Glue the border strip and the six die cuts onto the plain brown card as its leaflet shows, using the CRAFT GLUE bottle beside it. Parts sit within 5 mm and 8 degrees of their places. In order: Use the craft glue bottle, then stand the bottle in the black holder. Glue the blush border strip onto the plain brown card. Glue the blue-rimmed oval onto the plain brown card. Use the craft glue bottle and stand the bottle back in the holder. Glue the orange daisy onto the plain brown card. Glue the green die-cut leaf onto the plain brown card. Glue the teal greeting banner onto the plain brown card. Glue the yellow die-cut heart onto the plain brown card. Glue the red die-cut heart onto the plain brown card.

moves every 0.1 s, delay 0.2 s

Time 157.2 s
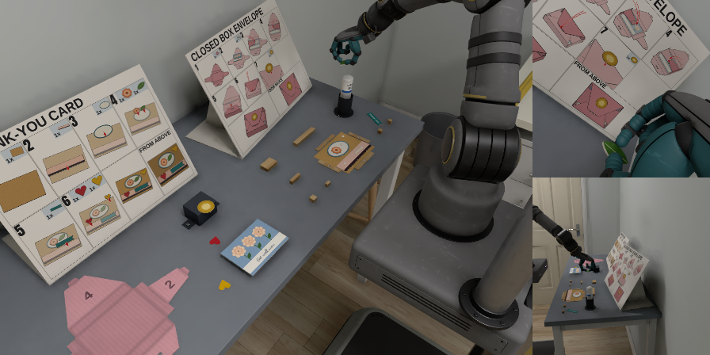C544 R557649514500600500424500565004t515527590i516549592m505538554e598569430

B482450500
B484456500
B486462500
B488469500
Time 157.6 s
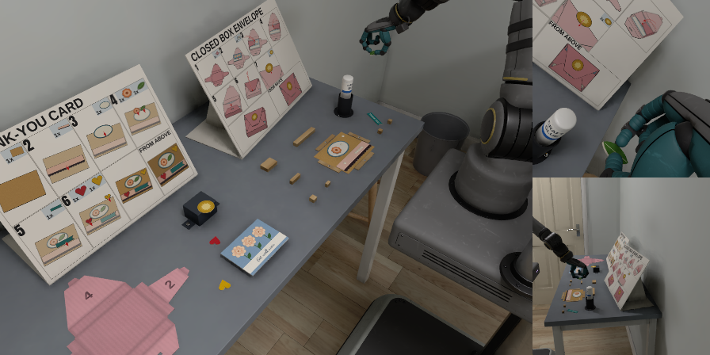C544 R578649527500600500424500565004t515527590i516549592m505538554e619569444

B491477500
B495486500
B498494500
hold
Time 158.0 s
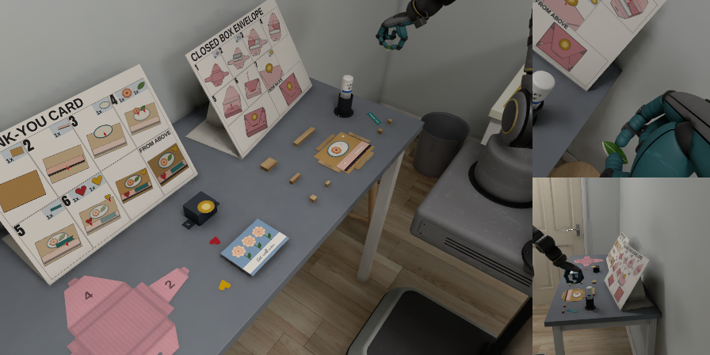C544 R589649534500600500424500565004t515527590i516549592m505538554e632569451

hold
hold
hold
R500501500
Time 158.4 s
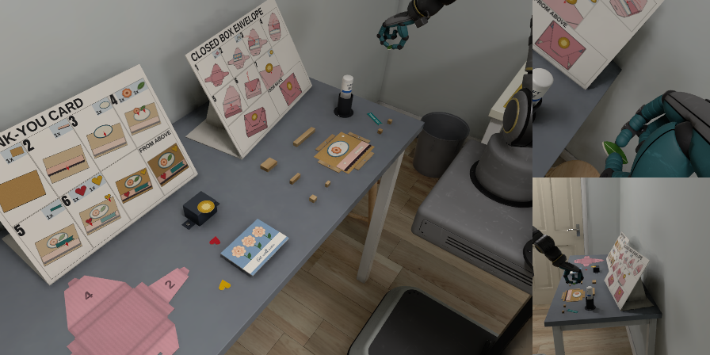C544 R589649534500600500424500565004t515527590i516549592m505538554e633569452

R500506500e500506500
R500513500e500514500
R500522500e500522500
R499529500e500527501
R499533500e501529502
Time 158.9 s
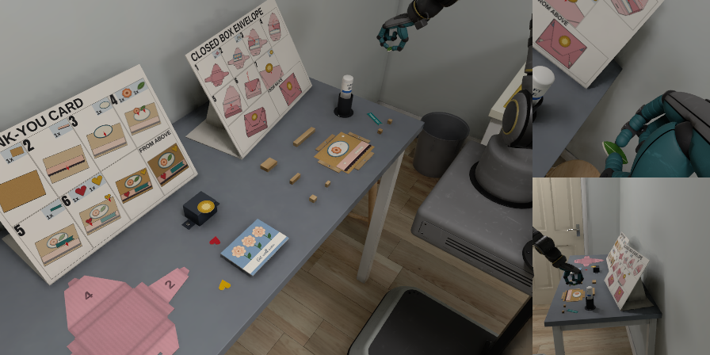C544 R589650534500600500424500565004t515527590i516549592m505538554e633570452

R499532500e501529502
R500528501e500528501
R500526501e500527500
R500526500e500527500
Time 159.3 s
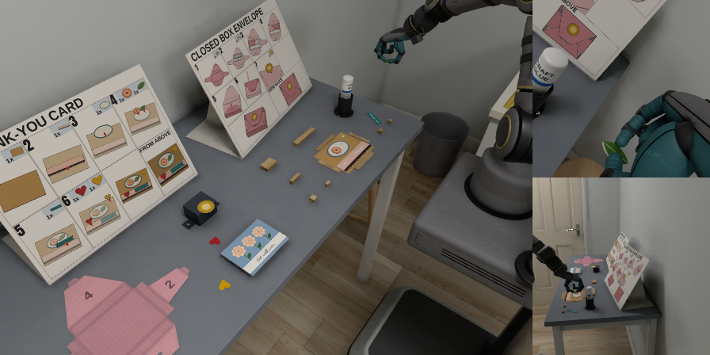C544 R589661534500600500424500565004t515527590i516549592m505538554e633580453

R500526500e500527500
R500527500e500527500
R500527500e500527500
R500526500e500527500
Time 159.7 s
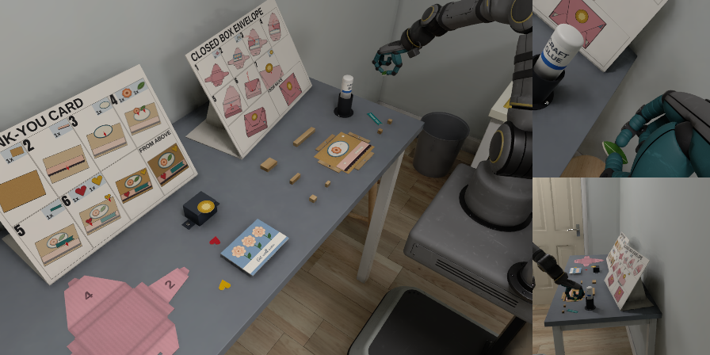C544 R589670534500600500424500565004t515527590i516549592m505538554e633589453

R500523500e499526498
R499516500e499522497
hold
hold
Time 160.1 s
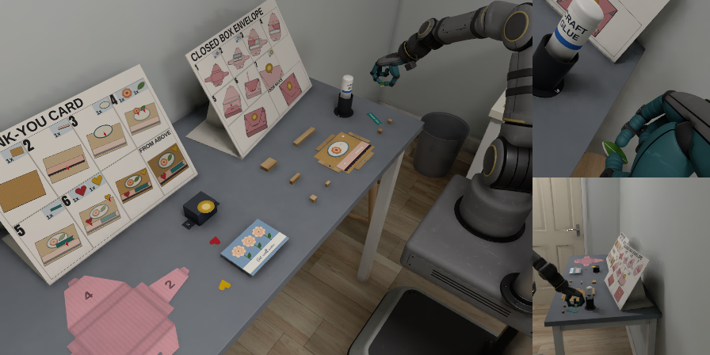C544 R589679534500600500424500565004t515527590i516549592m505538554e633598453

hold
hold
R498501489500497500500
R496501476500494500500t501504499i500496497
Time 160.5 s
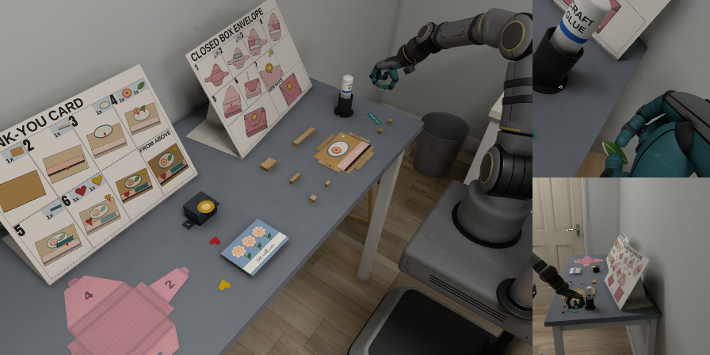C544 R589681534500600500424500565004t515527590i516549592m505538554e633601452

R491501457500489500500
R486502441500485500500
R478505430500482500500t501505498i501496498
R470508427500480500500t501506497i501495498
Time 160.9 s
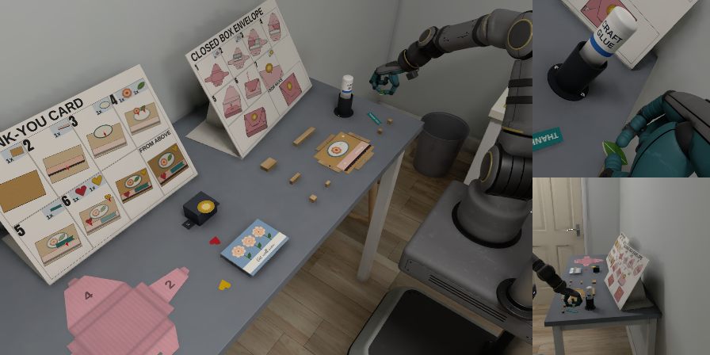C544 R587681525500600500419500559004t515527591i515548591m505538554e634599448

R460512430499479500500t501507496i501494497m500500499
R451515435499478499500t500508496
R443518444499478500500t500509496i501493496
R440519452499479500500i502492496
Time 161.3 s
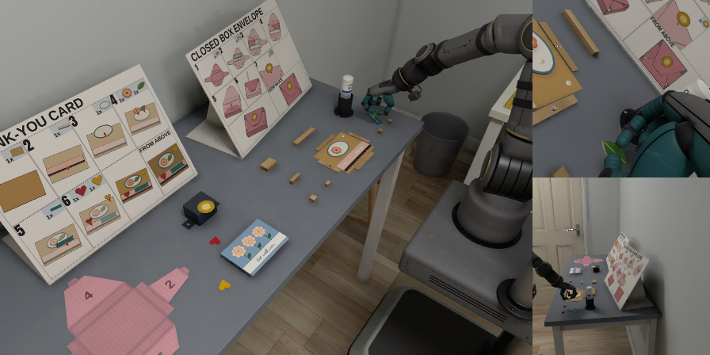C544 R578684501500600501408499539004t515527591i515548591m505538553e634593437

R447518463499483500500t501508496i501493496
R458514473500487500500t501509496
R474509485i501492496
Ri501494497
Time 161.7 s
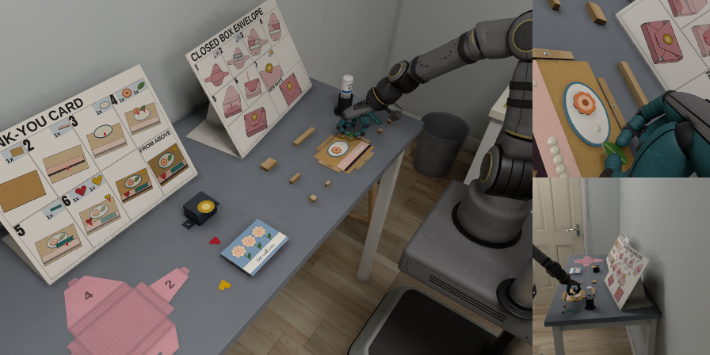C544 R559690485500600500402500517004t515527591i515548591m505538553e630594440

Rt501505497i501496498
R499500500t500504498
Ri501497498m500500501
hold
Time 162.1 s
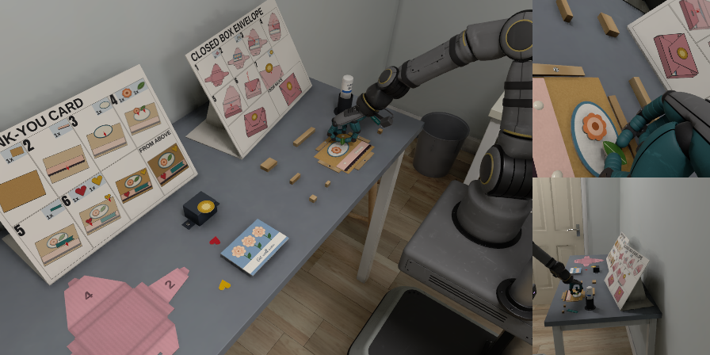C544 R555692482500600500401500513004t515527591i515548591m505538553e628595443

R500503501499499500500
R499508503499498500500
R499511503500498500500t500502499i500498499
Rt501500500i500500501
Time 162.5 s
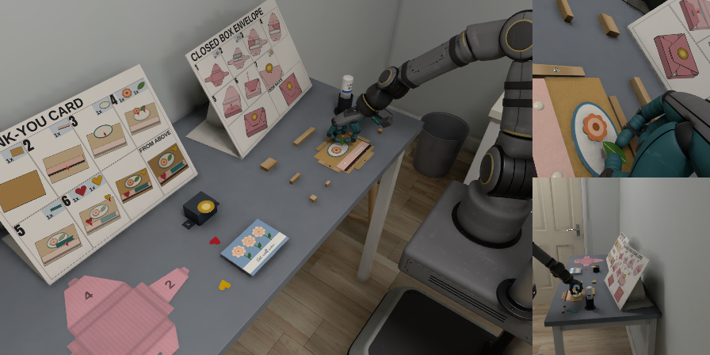C544 R555692482500600500401500513004t515527591i516549591m505538554e628596443

R499504501t500499500i500501500
Rt500498500i500502500
Rt500497500i500503500
Ri499504500m500499502
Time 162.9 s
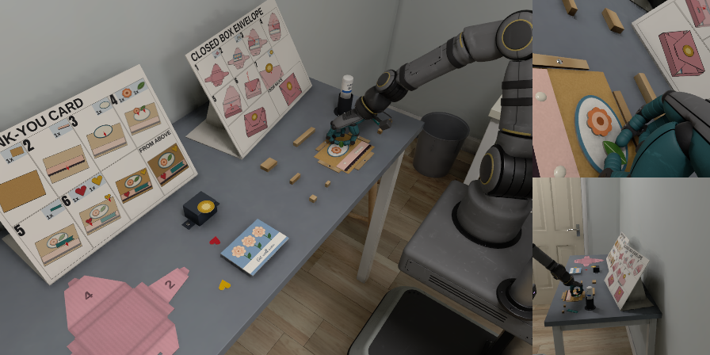C544 R554695483500600500401500511004t515526591i516549591m505538554e628597446

Rm500499503
hold
Ri500501500
hold
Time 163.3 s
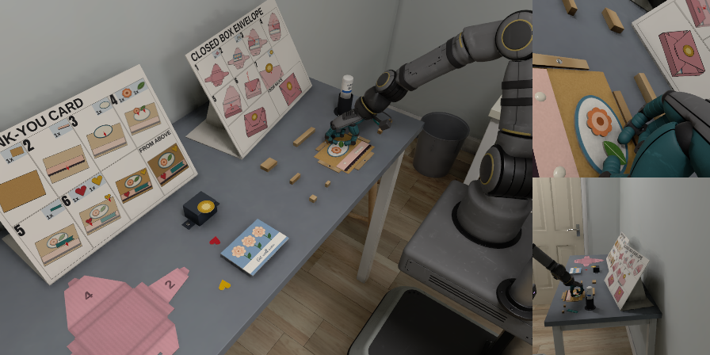C544 R554695483500600500401500511008t515524591i515553591m505537556e628597446

R500498500
R500496500t499500500m500500501
R500495500t499505499i500495500m500500506
R500495500
Ri500495500
Rt500502500
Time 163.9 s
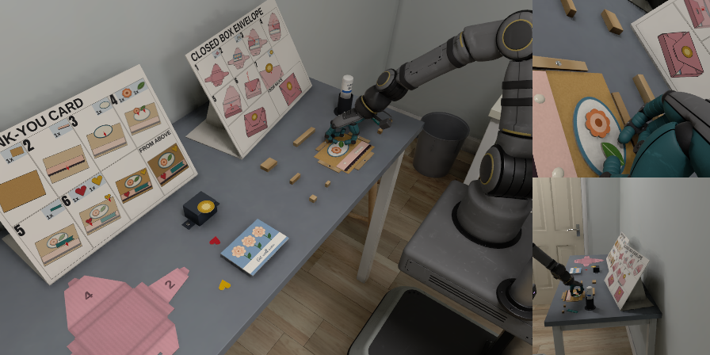C544 R554694483500600500401500511007t515525591i515553591m505536559e628597445

R500500501i500498500
R500502501t500502500
R500504501t500499500
R500505500t501502499i501496499m500500499
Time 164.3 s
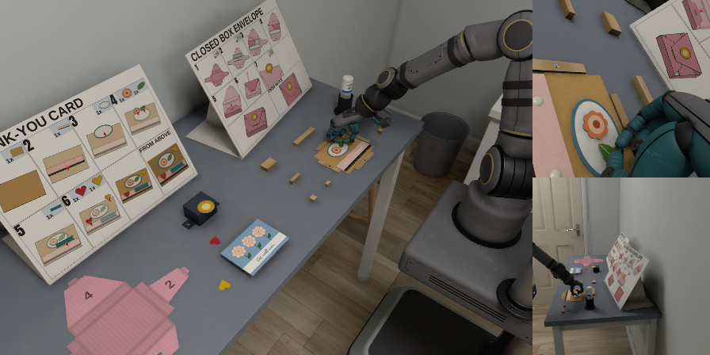C544 R554693483500600500401500511000t514529590i515548592m505536562e628596445

R500505500t500501500i500499500m500501500
Rt500502499i500498499m500501500
Rt500502501i500502501m500500501
hold
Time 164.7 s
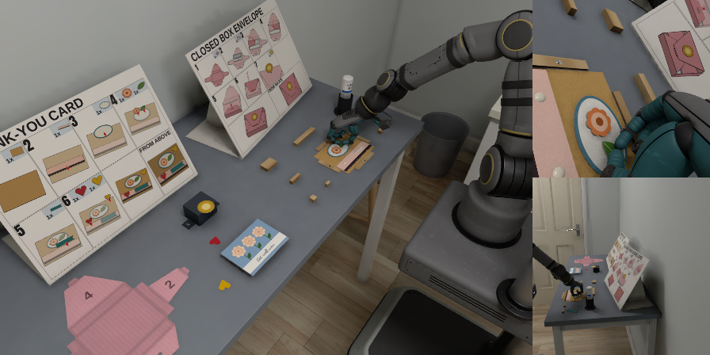C544 R554695483500600500401500511000t515530590i516546591m505537562e628597446

hold
R503492503500498500500t500493501i498509501
R507483508500496500500t499489501i497513501
R519480522500489500500i498510500
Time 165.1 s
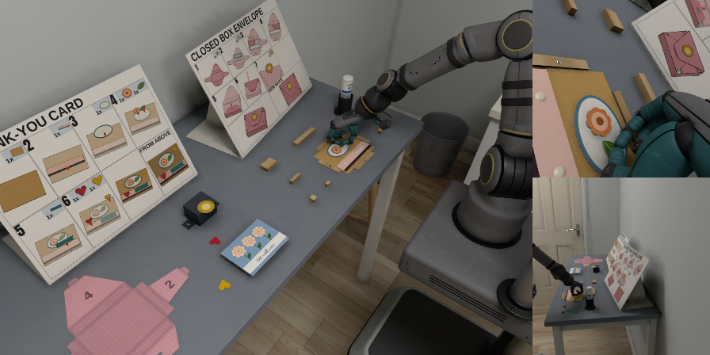C544 R554694483500600500401500511000t515532590i516547591m505537563e628597446

R532483536500483500500t500496500i500503500
R544489548499478500500
R549494553499475500500t500501499i500498499
R550498554500475500500i500499500
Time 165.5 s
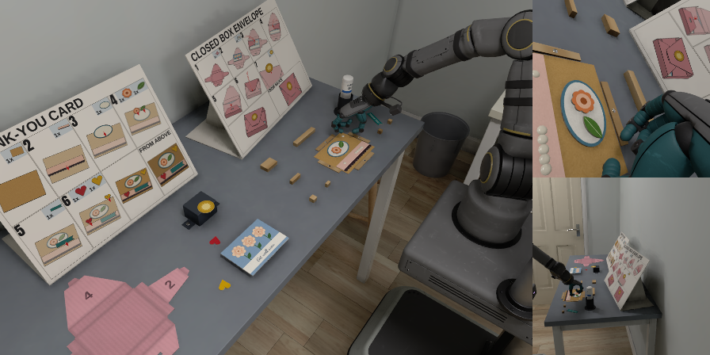C544 R561689491500600500400500498012t514522591i514557592m505537563e630597446

R547502551500476500500i500499500
R539504542500481499500
R530505532500485499500
R518504519500491499500
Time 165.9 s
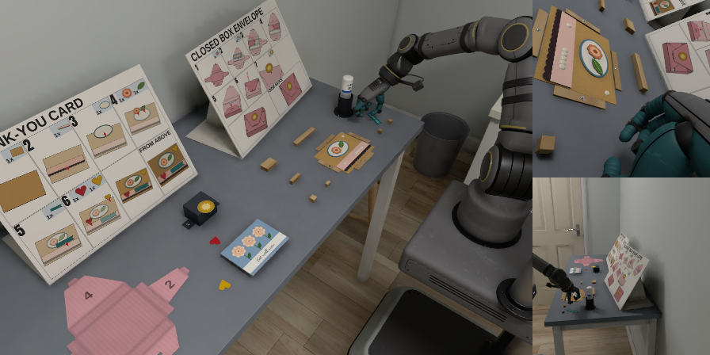C544 R577688509499600500405499469011t514523590i514556592m505537563e636606457

hold
hold
hold
hold
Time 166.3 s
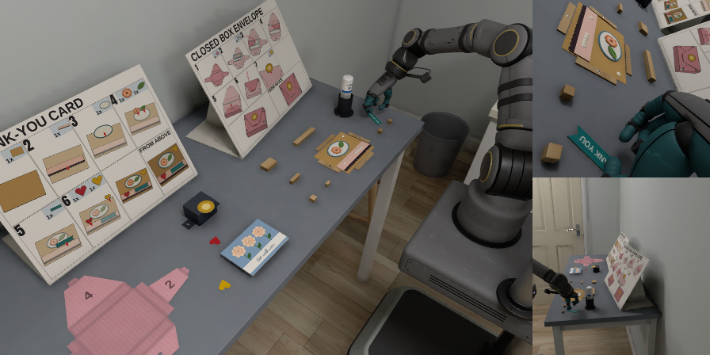C544 R583689515500600500409500459010t514523590i514556592m505537563e637613464

R499509496
R499517493
R499519494
R500514496
R500509499
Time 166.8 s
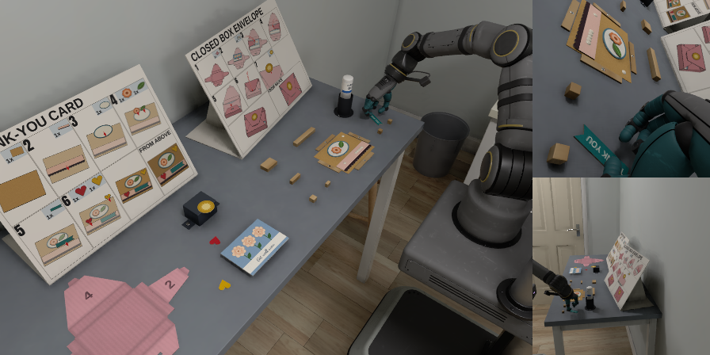C544 R583692514500600500409500459010t514523590i514556592m505537563e637613464

R500507500
hold
hold
R500502500
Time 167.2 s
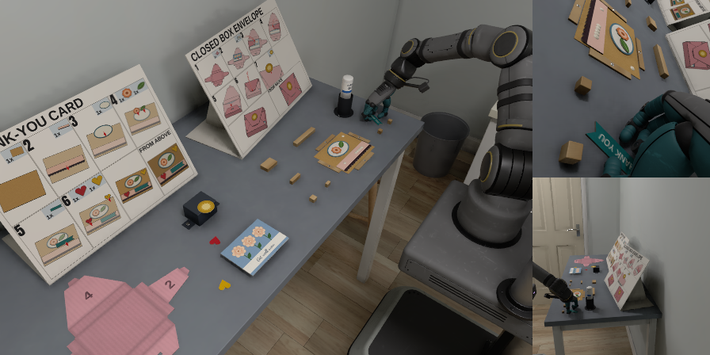C544 R583696513500600500409500459010t514523590i515556591m505537563e637614465

Rt500504501i500496501
Rt500504500
Ri500496501
Rt500502500i500496501
Rt500502500i500496500
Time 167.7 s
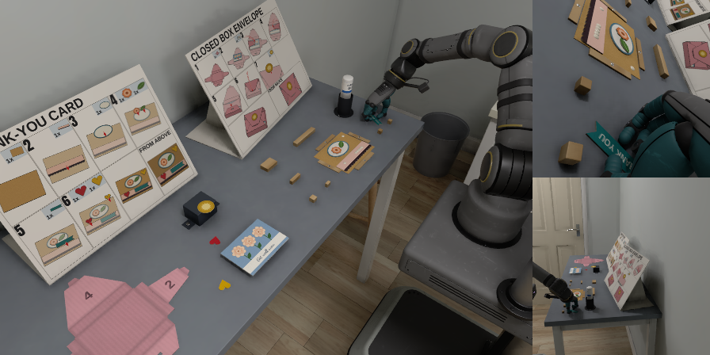C544 R582696513500600500409500460006t514526590i515552591m505537563e637614465

Rt500499500i500499500
Rt501503498i501496498m500500498
Rt501506497i501493497m500500497
Rt501507497i501493497
Rt501508497i501492497m500500497
hold
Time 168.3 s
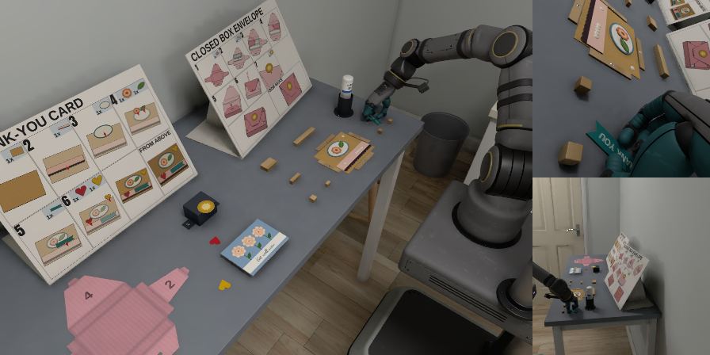C544 R582696513500600500409500460005t515526590i515551591m505537560e637614465

Rm500500497
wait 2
R501497500m500500497
R501491499
R503478495500496500500
R505465487500490500500t501508496m500501498
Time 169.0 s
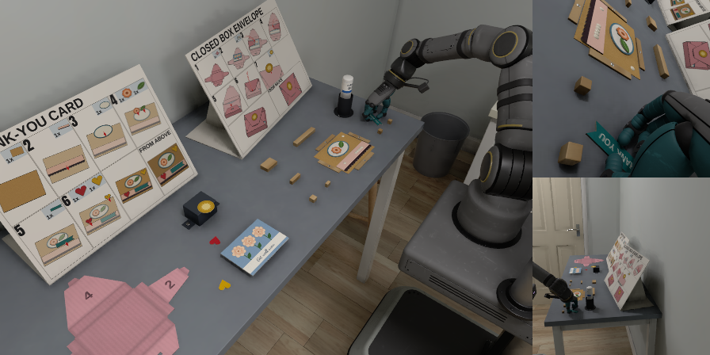C544 R582696513500600500409500459005t515526590i515551591m505537556e637614465

R510456476500482500500
R514453467500475500500
R516456462500470500500
R515462460499467500500
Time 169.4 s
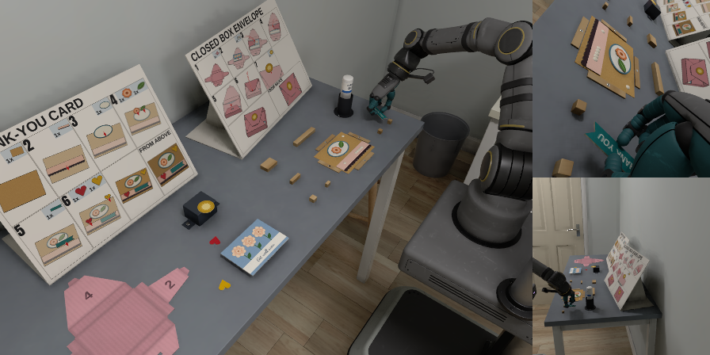C544 R584686510500600500413500451005t515526591i515551592m505538553e638609461

R513471461499467500500
R511478463499467499500
R508485466499467499500
R505489468499466499500
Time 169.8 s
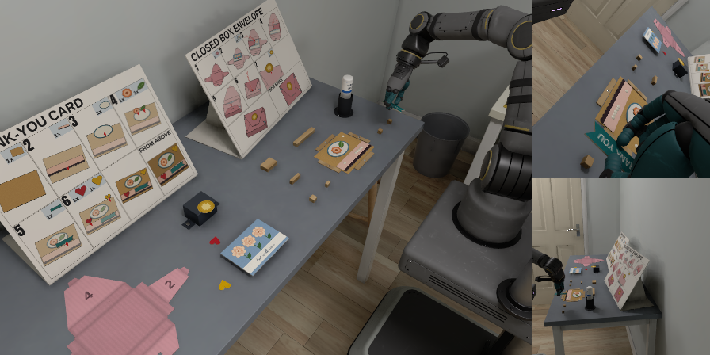C544 R590673497500600501435500424005t515526591i515551592m505538553e638602453

R500493471499467500500
R497496474499467500500
R492499478499467500500
R489502482499467499500
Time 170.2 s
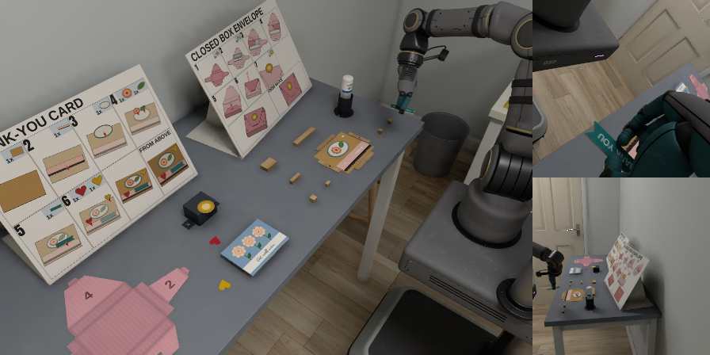C544 R592668486500600501469501405005t515526591i515550592m505538553e637599448

R484505485500467499500
R480508488500468500500
R476511491500468500500
R473515494500468500500
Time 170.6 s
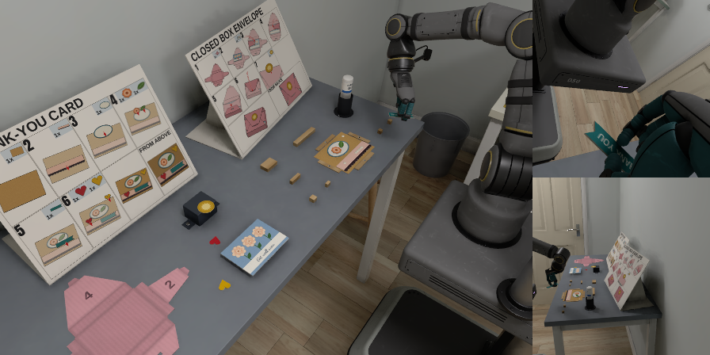C544 R589669479500600500507500400005t515526591i515550592m505538553e633599449

R470521497500467500500
R468528498500468500500
R466537500500468500500
R466542501500470500500
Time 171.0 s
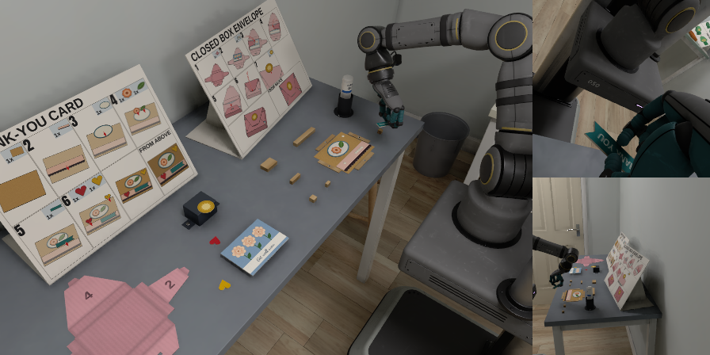C544 R581673476500600500544500410005t515526591i515550592m505538553e627604455

R470540502500474500500
R476532502501480500500
R486520501501488501500
R493509501501494501500
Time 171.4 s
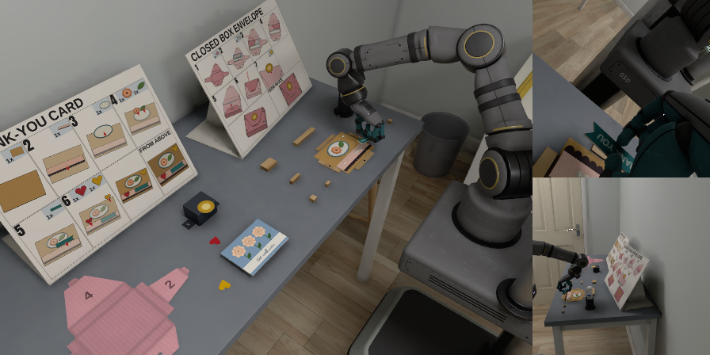C544 R569686476501600499572499431005t515526591i515550592m505538553e615614463

hold
hold
R500500500
hold
